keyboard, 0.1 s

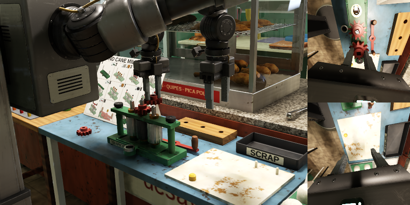R 167 316 1006, 0 100 0, 65 0 76, 71. L -20 341 1179, 0 100 0, 87 0 49, 29. Base. Camera 557, -1 30 95, 100 5 0

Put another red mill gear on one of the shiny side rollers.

L> f2 x29
